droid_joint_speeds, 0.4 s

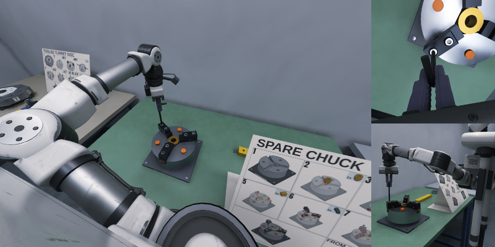R joints -88 111 82 94 68 96 -136, 644 311 262, 0 0 -100, -80 -61 0, 8. Torso joints 669. Base. Camera 247 29 614, 67 25 -70, 35 -94 0

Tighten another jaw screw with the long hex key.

[0.00, -0.06, -0.02, 0.03, 0.05, 0.02, -0.02, 1.00, -0.001, 0.000, 0.000, 0.000]
